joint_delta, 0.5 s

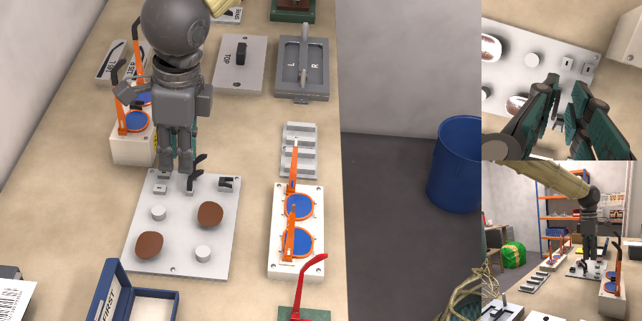R joints 118 4 56 81 -56 -66 53, 798 151 91, 4 1 -100, 13 -99 0, 19. Torso joints 514. Camera 566 748 684, 16 -71 -69, -97 -24 2

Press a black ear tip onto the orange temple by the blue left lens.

R472490482501478531512495 T501
